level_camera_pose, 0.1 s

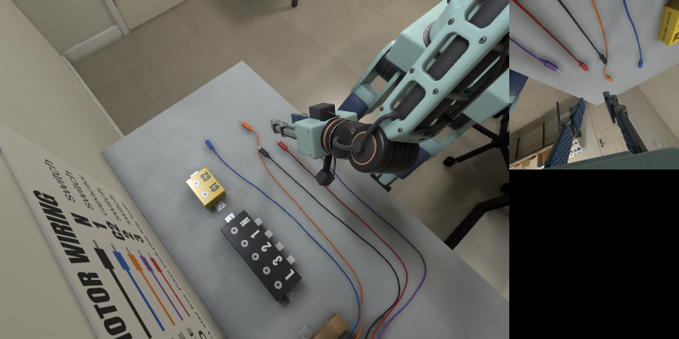R 67 514 334, -36 70 62, -91 -13 -38, 44. Camera 620, -2 92 39, 100 2 0
R517629333464570562409487462044

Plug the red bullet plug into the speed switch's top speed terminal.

R517633332456565562415491448044
